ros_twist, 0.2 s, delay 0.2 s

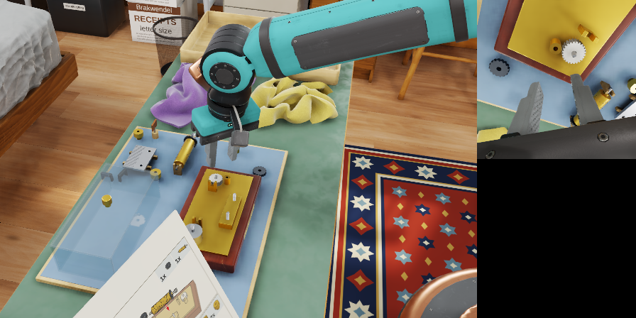R 705 33 71, 12 -10 -99, 64 76 0, 34. Camera 429 679 662, 27 -71 -65, -93 -37 2

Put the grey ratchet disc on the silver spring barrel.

twist: {linear: {x: -0.068, y: -0.051, z: -0.008}, angular: {x: -0.37, y: -0.32, z: -0.41}}
gripper: {position: 0.034}
